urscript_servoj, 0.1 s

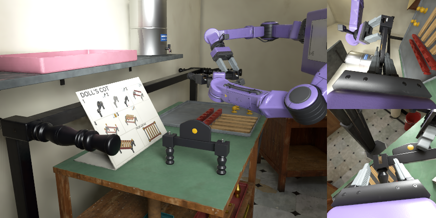R joints 101 73 76 101 94 115 -139, 407 -283 1052, -41 51 -76, 79 61 -1, 66. L joints 43 15 117 82 -31 -44 9, 477 -171 1026, -4 -100 6, 3 -7 -100, 16. Torso joints 807. Base. Camera 588 1091 1204, 10 -96 -25, -99 -10 -1
servoj([1.7543, 1.2773, 1.3224, 1.7597, 1.6448, 2.0046, -2.4261]) # right
rq_move(77) # right
servoj([0.7479, 0.2693, 2.0417, 1.4364, -0.5488, -0.7614, 0.1485]) # left
rq_move(213) # left
set_torso([0.807])
set_base([0.000, 0.000, 0.0000])

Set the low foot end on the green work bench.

servoj([1.7628, 1.2761, 1.3224, 1.7488, 1.6386, 2.0229, -2.4388]) # right
servoj([0.7444, 0.2681, 2.0451, 1.4364, -0.5458, -0.7632, 0.1446]) # left
rq_move(255) # left
set_base([0.000, 0.000, 0.0003])
